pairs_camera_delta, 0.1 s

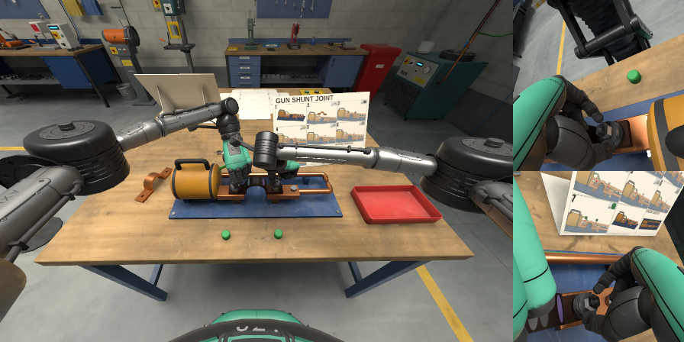R 68 31 559, 0 71 70, 59 -56 58, 14, tips 15 27 125, 15 67 126, 6 44 74, -10 40 66, -22 39 59. L -73 32 560, -1 71 70, -32 -67 67, 13, tips 15 -27 124, 15 -67 125, 6 -43 74, -10 -41 65, -22 -40 59. Base. Head 0 42. Camera 522, 0 -71 -70

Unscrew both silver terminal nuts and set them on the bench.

R: position x=+0 y=+1 z=+1 rotation rx=-0.2 ry=+0.1 rz=-0.2 grip=-4 thumb thumb_x=+0 thumb_y=+4 thumb_z=+0 index index_x=+0 index_y=-5 index_z=+0 middle middle_x=+0 middle_y=+0 middle_z=+0 ring ring_x=+0 ring_y=+0 ring_z=-1 little little_x=+0 little_y=+0 little_z=+0 | L: position x=+0 y=+0 z=+1 rotation rx=+0.1 ry=-0.3 rz=+0.1 grip=-3 thumb thumb_x=-1 thumb_y=-4 thumb_z=+0 index index_x=+0 index_y=+3 index_z=+0 middle middle_x=+0 middle_y=+0 middle_z=+0 ring ring_x=+0 ring_y=+1 ring_z=+1 little little_x=+1 little_y=+1 little_z=+1 | base forward=+0 left=+0 turn_left=+0.0
